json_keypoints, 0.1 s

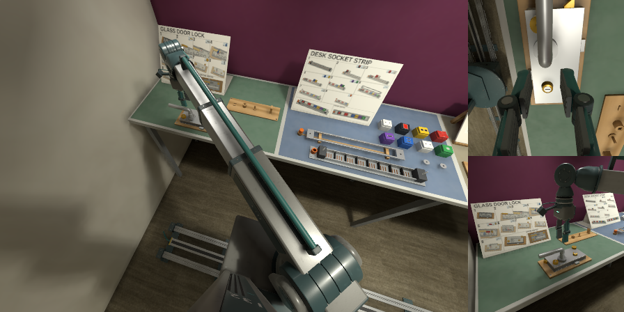R 581 596 1038, 0 0 -100, 100 0 0, 30. Camera 19 189 1642, 48 14 -86, 29 -96 0
{"arm": {"points": [581.2, 596.1, 1157.7, 556.2, 596.1, 1037.7, 606.3, 596.1, 1037.7]}}

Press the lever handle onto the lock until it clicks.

{"arm": {"points": [581.0, 595.9, 1156.9, 556.2, 595.9, 1036.8, 606.2, 596.0, 1036.9]}}
